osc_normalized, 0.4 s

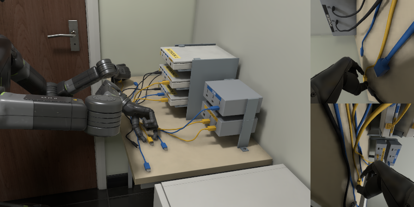R 564 -96 13, 10 -78 -62, 100 7 7, 12, tips 15 28 124, 15 66 125, 6 43 74, -10 40 66, -21 39 60. L 552 444 13, -9 78 -62, -98 -17 -7, 12, tips 15 -28 124, 15 -66 125, 7 -44 74, -10 -40 66, -22 -39 59. Base. Camera 330 -893 576, 27 85 -46, 96 -28 4

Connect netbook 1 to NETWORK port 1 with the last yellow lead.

[-0.001, 0.003, -0.022, 0.000, 0.000, 0.000, 0.74, 0.000, 0.000, 0.000, 0.000, 0.000, 0.000, 0.000, 0.000, 0.000, 0.000, 0.000, 0.000, 0.000, 0.000, 0.000, -0.001, -0.003, -0.018, 0.000, 0.000, 0.000, 0.75, 0.004, 0.007, 0.004, 0.000, 0.000, 0.000, 0.000, 0.000, 0.000, 0.000, 0.000, 0.000, 0.000, 0.000, 0.000, 0.000, 0.000, 0.000]
